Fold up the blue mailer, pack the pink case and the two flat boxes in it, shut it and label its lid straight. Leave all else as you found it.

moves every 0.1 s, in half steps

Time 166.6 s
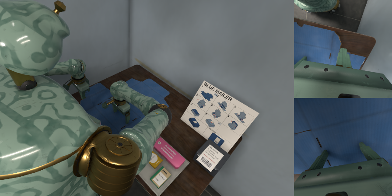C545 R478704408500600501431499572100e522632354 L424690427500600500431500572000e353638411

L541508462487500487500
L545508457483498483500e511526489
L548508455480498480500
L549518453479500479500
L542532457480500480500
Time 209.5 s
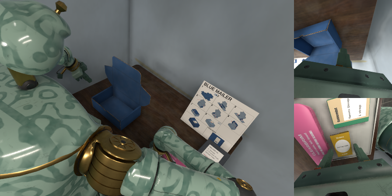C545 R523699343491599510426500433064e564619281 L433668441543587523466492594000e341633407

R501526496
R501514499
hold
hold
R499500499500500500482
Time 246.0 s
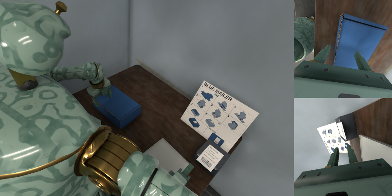C545 R560678325568527569478596484027e557609254 L456678416513599508567485573064e379642417

R585534514494504492500 L534462602476502493460e535478515
R555524521 L543478607476502493463e552482513
R525510511 L541484600479500493500e559480514
L527490566487500496500
L510494530
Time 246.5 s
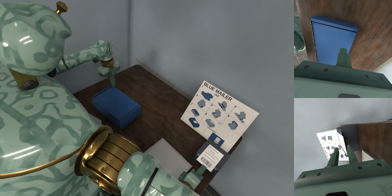C545 R572683327570526567481596482027e558610255 L466672440517598488567497574000e391636420

L500498506501500499500
R499500499
hold
R514506514
R535514535
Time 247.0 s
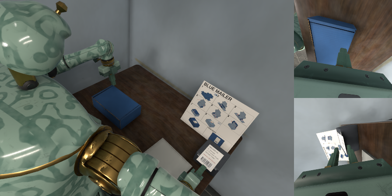C545 R573683328570526567481597482027e558611255 L466671441517598489567497574000e391636420

R537514537
R523508523
R507502507
R501500501
hold
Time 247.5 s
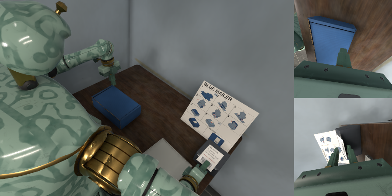C545 R579685333570526567481597482027e558614257 L466671441517598489567496574000e391636420

R500498500499500499474
hold
hold
hold
R499504499499500501500
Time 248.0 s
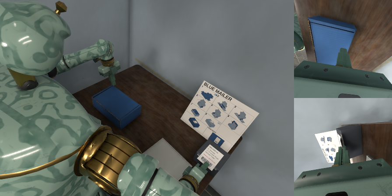C545 R579685334570525567482597483000e558613257 L466671441517598489567496574000e391636420

hold
hold
R494492494
R490476487497502503500
R480452477499508504500 L500498500
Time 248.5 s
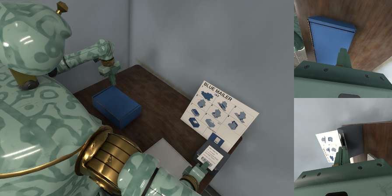C545 R578681332570527566480596482000e558611256 L466671441517598489567497574000e391636420

R473438476503514506500
R456440496504520507500
R438446520504522510500
R421460545504524510500
R410474565504524510500e493624552
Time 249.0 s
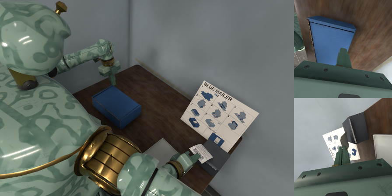C545 R563668336579531553470595490000e558612257 L466671441517598489567496574000e391636420

R401484579506524508500e475664579
R398488588506522508500
R394492592504518510500
R390494594504514507500
R389494595503510503500e353640605
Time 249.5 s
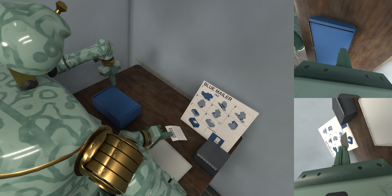C545 R536666360584536540461592499000e541656281 L466671441517598489567497574000e391636420

R387496597501504501500e345606599
R386496595500498500500e359568594
R387498594500492497500e379536588
R386500592500486494500e408514584
R387500591501482493500e432498582
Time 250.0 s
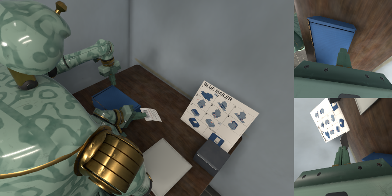C545 R508666384583535543463593496000e506673306 L466671441517598489567497574000e391636420

R390502585500476492500e451488578
R391506581499472490500e461482571
R394508572499472490500e468480564
R400510567499470490500e472476559
R405512561497470489500e478476554
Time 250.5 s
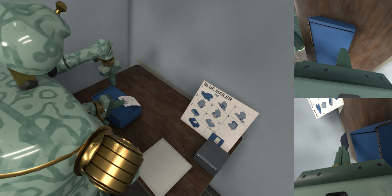C545 R481668405574529560473595486000e494668325 L466671441517598489567496574000e391636420

R414512555497472489500e480474551
R424510551497474492500
R435508543499476493500
R460506526499484496500
hold
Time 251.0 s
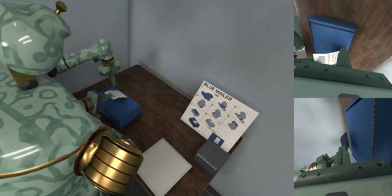C545 R465670415565526571483596480000e489662336 L466671441517598489567496574000e391636420

hold
hold
hold
hold
R500510494
R501524490 L501500496
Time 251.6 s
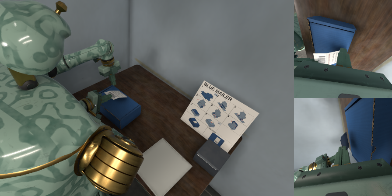C545 R465671415564526572482596480000e489662335 L466671441517598489567497574000e391636420

R499534487 L518506482501500504500
R493536487 L537514463503500508500
R493534487 L545520455506500511500
R491528489 L542524455506500511500
R493516493500498500500 L535536465506500508500
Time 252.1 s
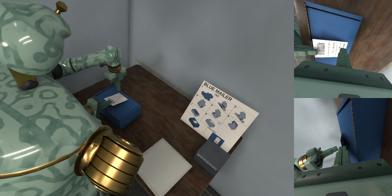C545 R464680412565526572482596480000e488664332 L474676432510599492568499574000e400637418

L525546474506498508500
R500500500 L513542484
L504528493
L501516499
L500510500500500500500
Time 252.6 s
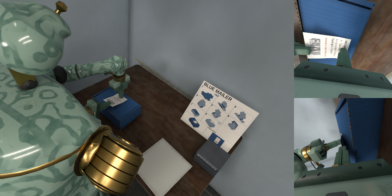C545 R464680412564526572483596480000e488665332 L478685429506600494567500574000e404640415

L500510500
L499512499
hold
hold
R500498497500500500513
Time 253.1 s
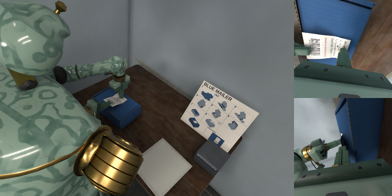C545 R464680412564526572482596480000e488664332 L478685429506600495567500574000e404640415

hold
hold
R500500500
R490498487
R472492460e480510480
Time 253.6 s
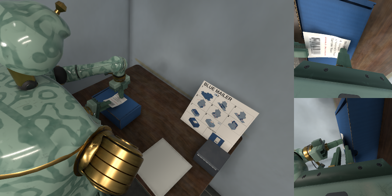C545 R463680410564526572482596480014e488665331 L478685429506600495567500574000e404640415

R480484443486496511500e500518466 L497504497
R508480452472490526500e528520466 L496490496
R520486474477492520500e530512479 L494480494
hold
R501498499 L497492497
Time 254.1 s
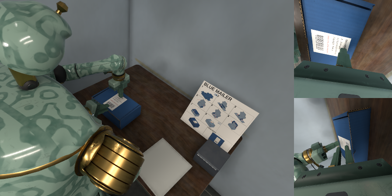C545 R462677401556543571473590467014e491668325 L477682428506600495567500574000e403639416

hold
R501500499499500501500
hold
hold
R534496511501498499500 L496496493
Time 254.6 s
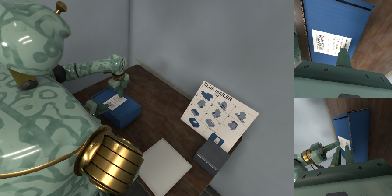C545 R462677401556544571472590466014e491668325 L477682428506600494567500574000e403639416

R568494520501496499500 L490496484e489508497
R586492507500494500500 L486498480
R588490486500492500500 L482500479
R585488471501494499500e597488467 L480500477
R583488464501494499500 L483504477
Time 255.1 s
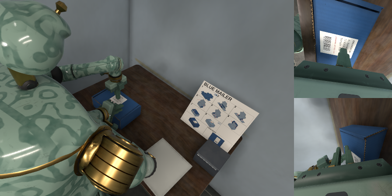C545 R482674400552543574475590466014e513666321 L473682423507600495567500574000e399641416

R580488462499494499500 L487510484
R582488460499494499540 L491516492
R580488459501494499540e590464452 L496514496
R575488462501496499530e586458453 L499512499
R547492476 L500510500
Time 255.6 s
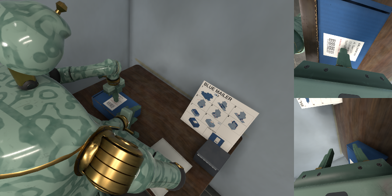C545 R503671389548542577478591464060e536658308 L471685421506600494567500574000e396643415

R518496490500500500500
L496492496
L490478490
L476478473
L463490458
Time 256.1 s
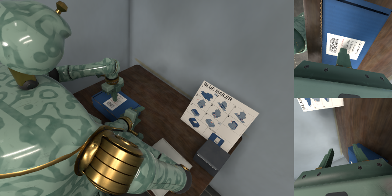C545 R505671388548542577478591464060e539657306 L469682419507600495567500574000e394642416

L470508465
L487516482
L496518493e497516489
R500500500 L500512497
L500510500
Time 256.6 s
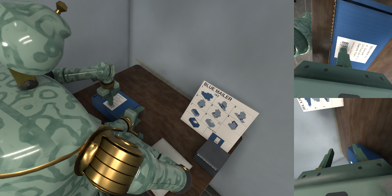C545 R505671388548542577478591464060e539657306 L465685414506600494567500574000e390645414

L500508500
L499508499
hold
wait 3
R501498501
hold
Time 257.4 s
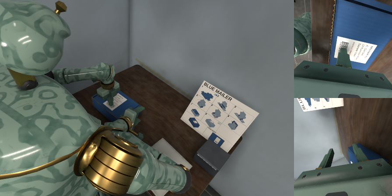C545 R505671388548542577478591464060e539657306 L465685414507600495567500574000e390645414

hold
hold
L499486499
L497464500499498499540
L492436509497494494540
L480420517494492489540
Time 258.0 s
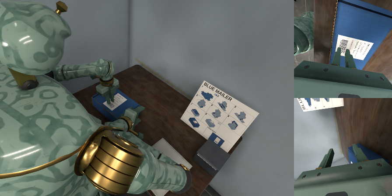C545 R506671389548542577478591464060e539657306 L464679415508599494566499576030e389641417

L451422538493490484530e434468519
L424436560491488483500e404476506
L405452572491486480500e388482493
L403462575491486480500e390484483
L410472568491488483500e408484479
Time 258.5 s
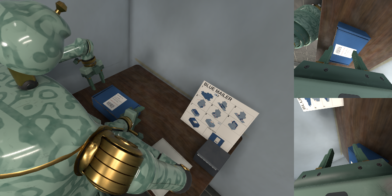C545 R505671389548542577478591464060e539657306 L446663430525596489556495582060e365634418

R500500500 L427476557493490487500e429484480
L456486533496494493500
hold
L499500501
hold
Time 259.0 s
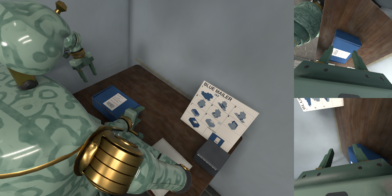C545 R505671389548542577478591464060e539656306 L436660438532594487552495585060e356632416

hold
hold
hold
hold
hold
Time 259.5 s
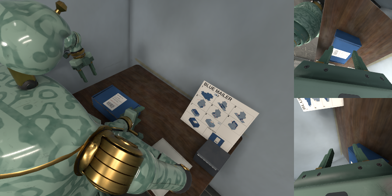C545 R505671389548542577478591464060e539656306 L436660438532594487552495585060e356632416

hold
hold
hold
hold
hold
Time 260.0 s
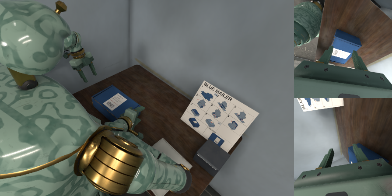C545 R505671389548542577478591464060e539656306 L436660438532594487552495585060e356632416

done
